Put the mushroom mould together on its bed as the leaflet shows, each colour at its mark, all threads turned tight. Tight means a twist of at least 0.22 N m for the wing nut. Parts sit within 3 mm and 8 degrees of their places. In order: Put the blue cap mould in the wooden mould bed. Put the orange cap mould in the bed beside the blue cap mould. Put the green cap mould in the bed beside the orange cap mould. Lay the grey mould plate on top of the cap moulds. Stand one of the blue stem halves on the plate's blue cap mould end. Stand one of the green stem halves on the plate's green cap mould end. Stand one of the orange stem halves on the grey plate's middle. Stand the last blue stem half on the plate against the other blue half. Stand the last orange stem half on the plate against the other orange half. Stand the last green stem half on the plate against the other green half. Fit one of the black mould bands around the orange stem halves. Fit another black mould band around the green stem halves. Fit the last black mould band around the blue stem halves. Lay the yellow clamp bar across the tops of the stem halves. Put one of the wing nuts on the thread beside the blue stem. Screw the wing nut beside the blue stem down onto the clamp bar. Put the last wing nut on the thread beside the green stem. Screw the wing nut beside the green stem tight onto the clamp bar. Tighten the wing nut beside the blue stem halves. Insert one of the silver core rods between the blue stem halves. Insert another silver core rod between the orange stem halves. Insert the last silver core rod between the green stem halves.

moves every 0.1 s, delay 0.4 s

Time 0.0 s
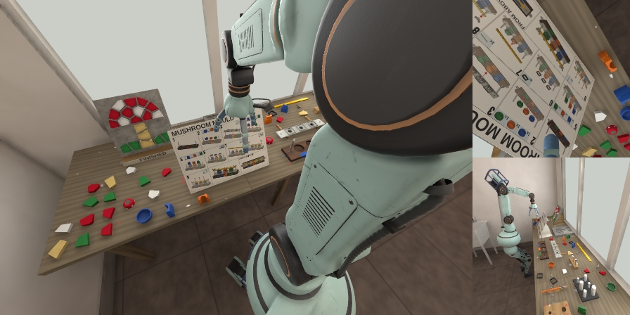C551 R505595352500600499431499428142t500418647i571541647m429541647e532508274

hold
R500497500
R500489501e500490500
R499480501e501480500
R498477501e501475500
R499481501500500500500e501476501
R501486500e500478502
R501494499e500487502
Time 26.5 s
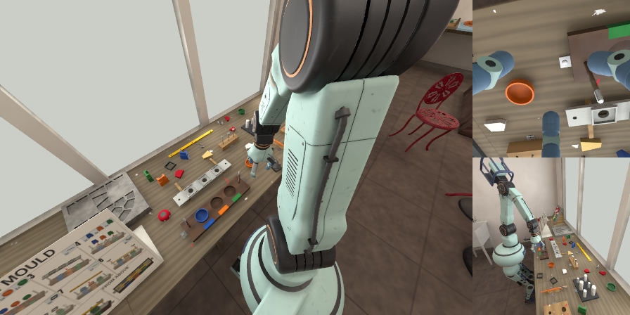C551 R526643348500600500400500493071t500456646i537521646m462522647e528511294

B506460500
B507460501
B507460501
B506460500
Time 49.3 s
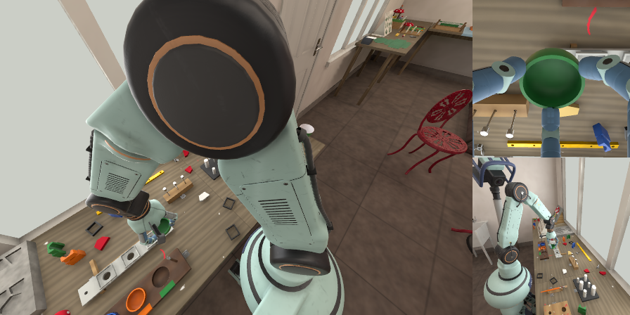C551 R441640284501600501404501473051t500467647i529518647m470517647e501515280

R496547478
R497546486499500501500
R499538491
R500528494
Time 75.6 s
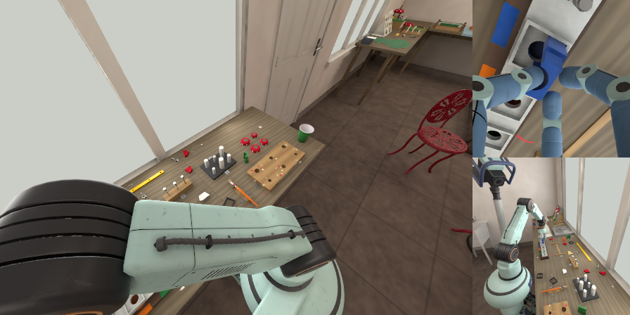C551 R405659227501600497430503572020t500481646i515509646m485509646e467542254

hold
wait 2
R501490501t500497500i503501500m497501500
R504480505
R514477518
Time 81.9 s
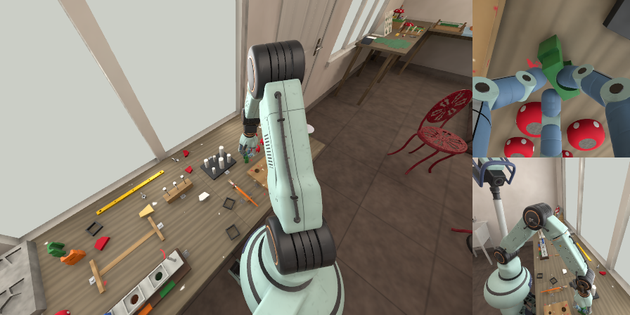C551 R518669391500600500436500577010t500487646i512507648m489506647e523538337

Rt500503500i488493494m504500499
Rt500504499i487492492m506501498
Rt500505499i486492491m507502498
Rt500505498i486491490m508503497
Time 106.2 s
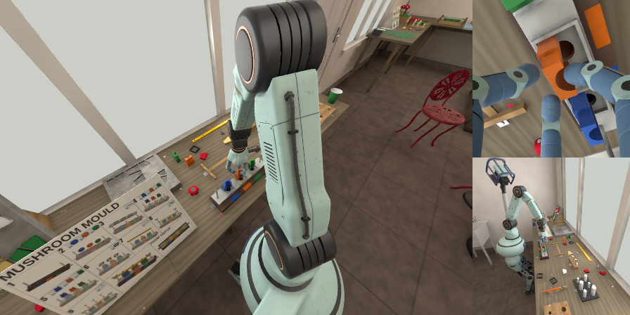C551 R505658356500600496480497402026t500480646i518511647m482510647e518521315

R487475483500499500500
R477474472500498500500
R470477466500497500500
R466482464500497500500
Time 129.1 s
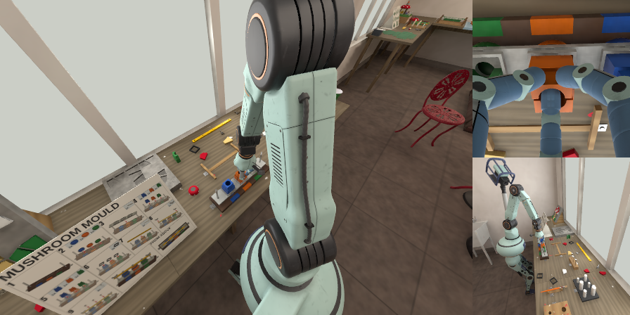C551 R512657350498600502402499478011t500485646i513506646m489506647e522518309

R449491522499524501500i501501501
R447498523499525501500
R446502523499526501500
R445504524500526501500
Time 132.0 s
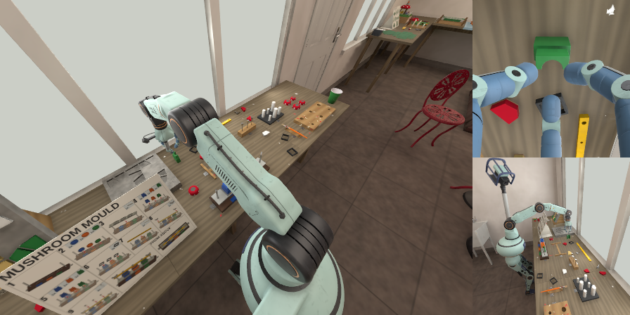C551 R416658389500600500479500598029t500477647i519511647m481511647e476568331

R500509500
hold
hold
Rt500510500i491495500m509495500
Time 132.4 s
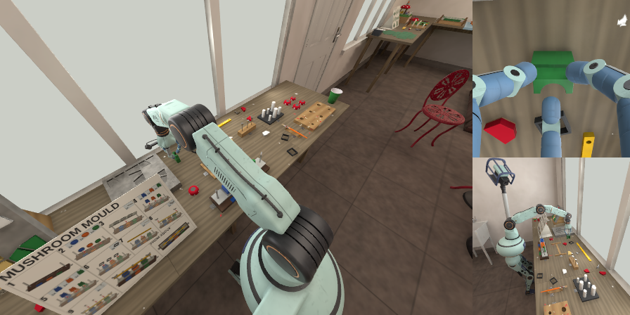C551 R416667388500600500479500598031t500477647i520511647m479512647e474572332

Rt500511500i490494500m509495501
Rm510495501
Rm508495499
hold
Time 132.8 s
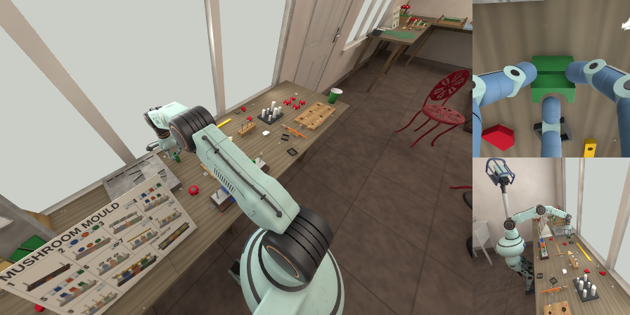C551 R416669388500600500479500598031t500477647i520511647m479512647e474574332

Rt500501500m506496498
Rt500502499i498500499m508495496
Rt500503499i497501499m511493495
Rt500504498i496501498m512492493
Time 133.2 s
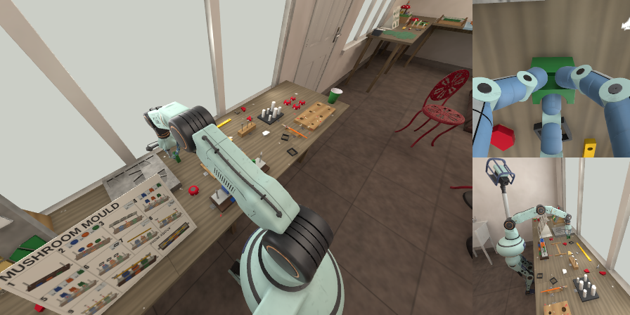C551 R416669388500600500479500598009t500487647i511506647m489507648e474574332

Rt500505498i495502498m513492492
Rt500506497m514491491
Ri493503498m515491490
R500498500
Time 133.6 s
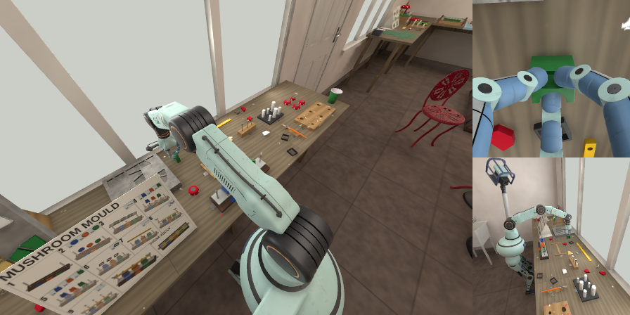C551 R416669388500600500479500598007t500487647i511505647m491505648e474574332

R501490500
R504479499500498500500
R514467497500494500500
R524460494500491500500
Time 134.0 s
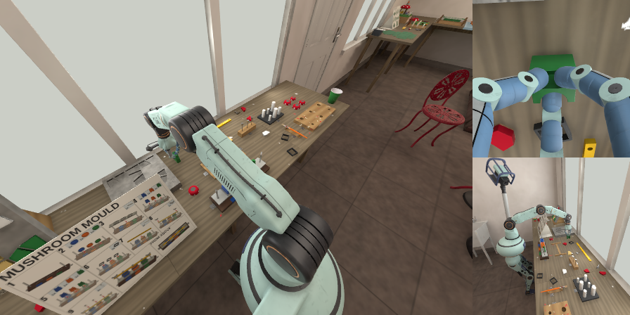C551 R416669388500600500479500598006t500488647i511506647m492505648e474574332

R532457492500488500500
R537460491499485500500
R542470491499483499500
R546481490500482499500
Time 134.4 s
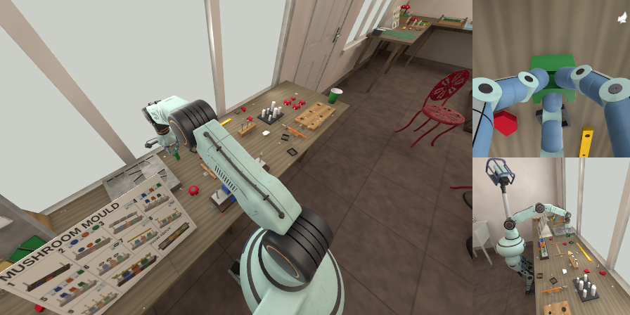C551 R419661387500600500475500597006t500489646i511506647m492505647e477566331

R547488489500481499500
R547493489499481499500
R547495490499481499500
R546496489500481499500
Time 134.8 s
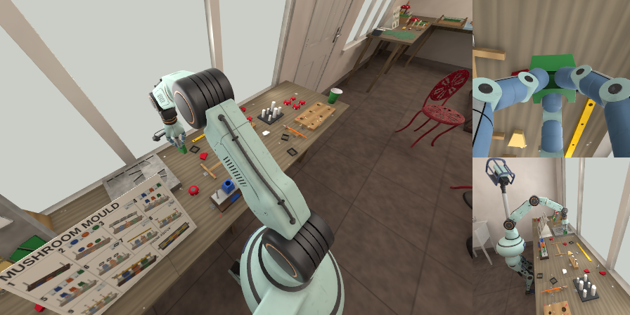C551 R434644384499600500455499589006t500489646i511506647m492505647e488545326

R547496489500481499500
R547495489500482499500
R548495489500481499500
R546495489500481499500
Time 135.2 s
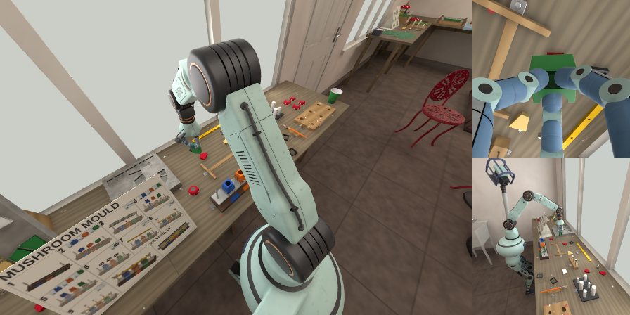C551 R455641380499600500432500573006t500489646i511506647m492505647e500532320

R547495489499481499500
R547495489499481499500
R547496490500481499500
R547496490500481499500
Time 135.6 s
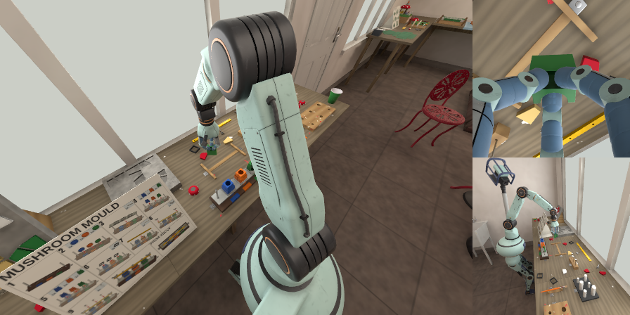C551 R475639375499600501414499551006t500489646i511506647m492505647e510523314

R546496489500481499500
R547497489500481499500
R547505489500481499500
R546515489500482499500
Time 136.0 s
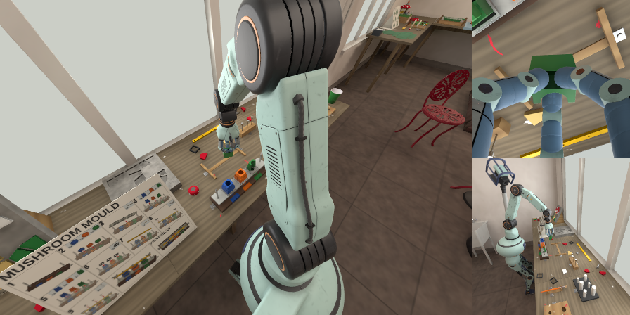C551 R496637370499600500403499524006t500489646i511506647m492505647e519518308

R537528492500485499500
R526536495500489499500
R514535497500494499500
R504527499500498499500
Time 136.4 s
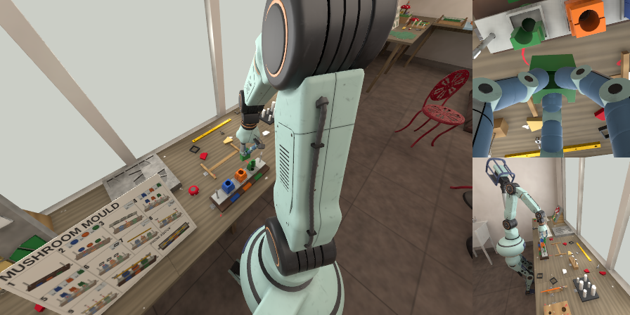C551 R517637366499600500400499496006t500489646i511506647m492505647e526514303

R500515499
hold
hold
hold
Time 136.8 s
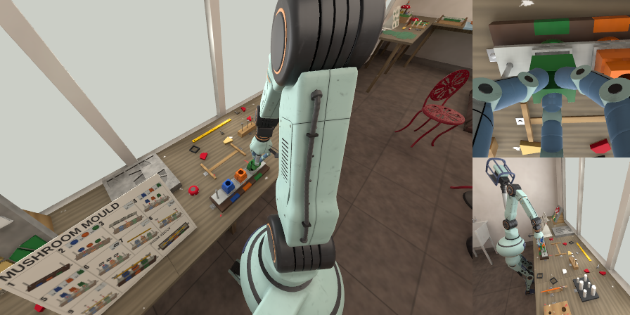C551 R529650363499600500402499479006t500489646i511506647m492505647e529518311

R499500501
R498501502
R498503503500500501500
R498504503501500502500
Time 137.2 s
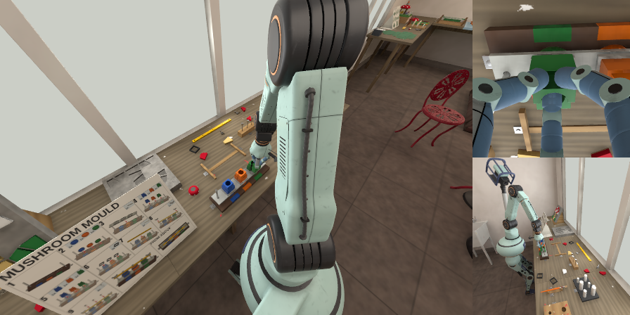C551 R529654363500600500402500479006t500489646i511506647m492505647e529519314

R497503503
R497503503500500501500
R497503503500500501500
R498504502501500501500
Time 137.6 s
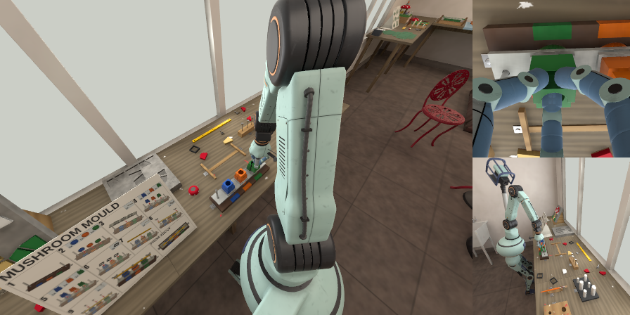C551 R528654364499600500402499479006t500489646i511506647m492505647e529520315

R499505501
R499506501500500501500
R499506501
R500505500
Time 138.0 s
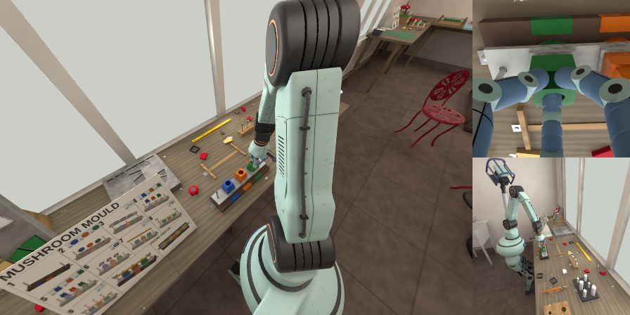C551 R527656365497600501402498479006t500489646i511506647m492505647e528521317

hold
hold
Rt500499500i499500500m501499499
R500499500t500499500m500499500
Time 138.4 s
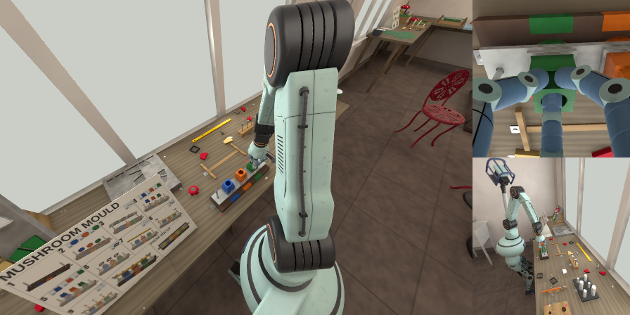C551 R527658366496600501402497478006t500489646i511506647m492505647e528522319

R501498500t500501500i500501500m501500500
R501497499t500499500i502502500m499501500
R501497499t500497500i503502500m498501499
R500498499
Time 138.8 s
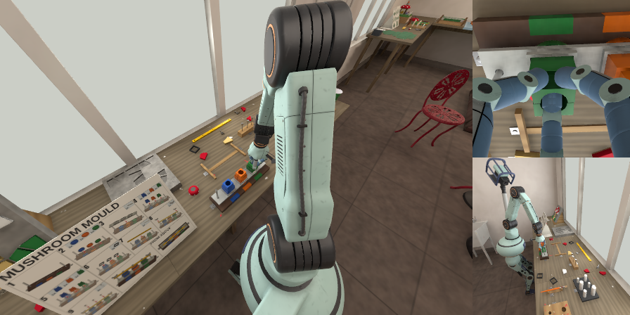C551 R527659366496600501402497479008t500488647i511506647m491506648e528522319

R500499500
Rt500501500i499500500m499501500
Rt500501500i499500500m497502500
R500499500m498501500
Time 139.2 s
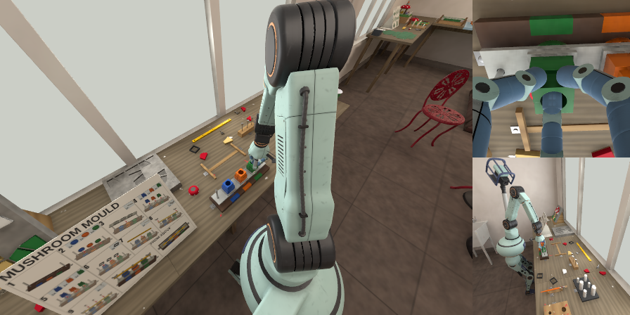C551 R527658365496600501402497479012t500486647i513507647m489507648e529522319

R501491501
R504481504500499500500t500499500
R512475515500497500500m500499499
R521473527500495499500
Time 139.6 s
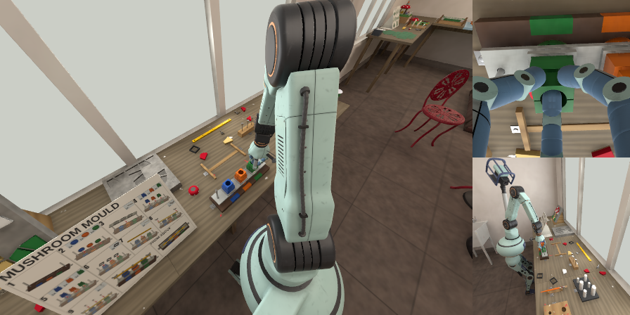C551 R527658365496600501402497479014t500486647i513507647m487508647e529521318

R527477535500494499500
R530483539500494499500
R532491541500493499500
R533499542500492499500
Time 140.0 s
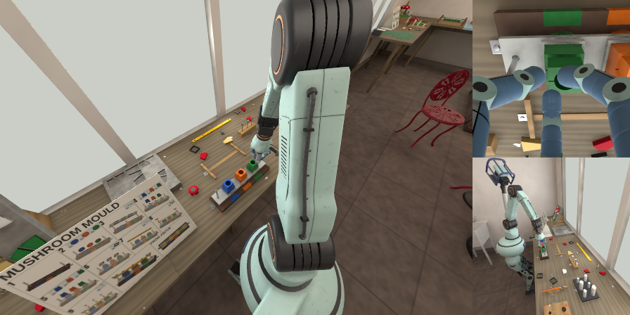C551 R531649370496600501403497476014t500485647i513507647m487508647e530519315

R532506542500493499500
R532510542500493499500
R531511541501493499500
R532512541501493499500
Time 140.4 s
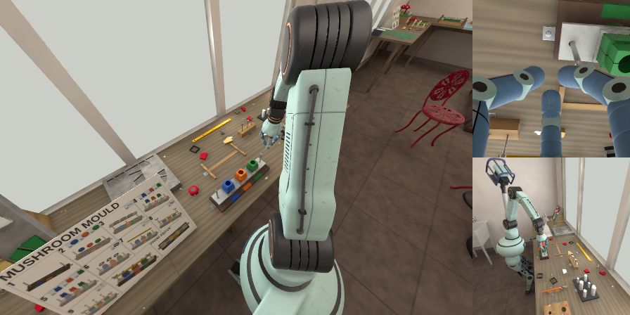C551 R543643387497600500406497466014t500485647i513507647m487507646e535522320

R531513540501493499500
R531513540501493499500
R532515541501493499500
R530518540501493499500
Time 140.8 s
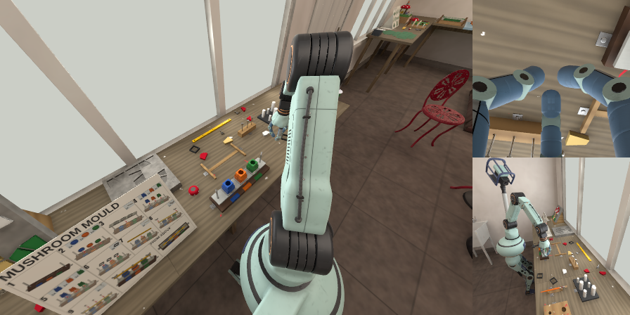C551 R557647406498600500410498456014t500485647i513507647m487507646e542533334

R528522537501494499500
R525523533501495499500
R520520526501496499500
R513514518501497499500
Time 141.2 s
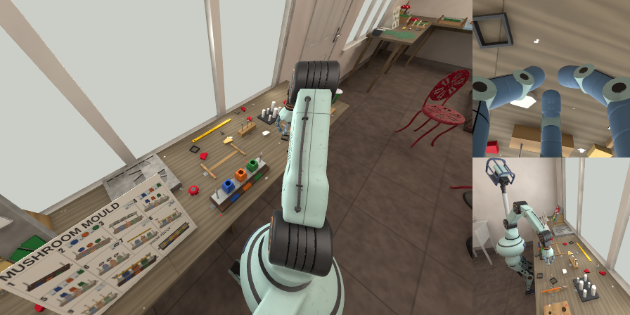C551 R571653423499600500416499446014t500485647i513507647m487507646e551549347

R506507510
R502503503
hold
R500500500500500500500
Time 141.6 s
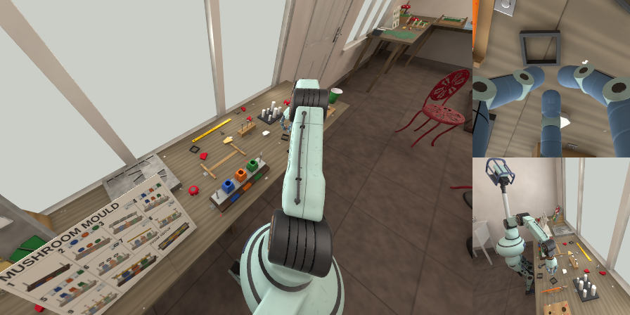C551 R580662436500600500420499440014t500485647i513507647m487507646e558571356

hold
hold
R499502500t500494500i505503500m495503500
R499505501t500483500i515509500m485509500
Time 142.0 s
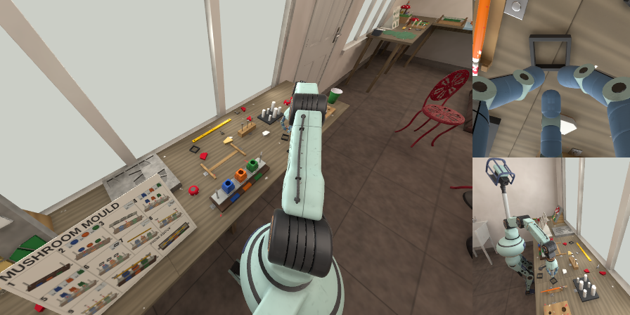C551 R582663438500600500420500440014t500485647i513507647m487507646e559575358

R500506501t500474500i523513500m477513500
R500506501i519511500
R500506500
R500506500
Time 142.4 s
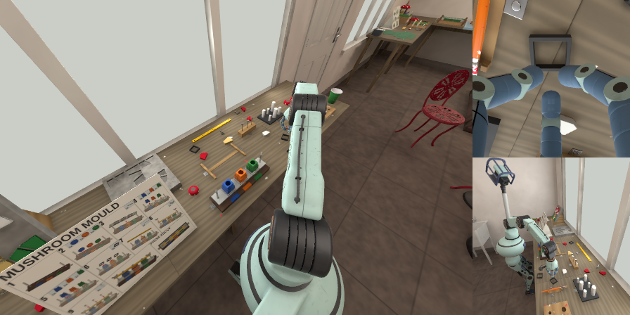C551 R581664438500600500420500440020t500481647i515509647m485509646e559576358

R500505501
R500505501
R499506500
R499506500
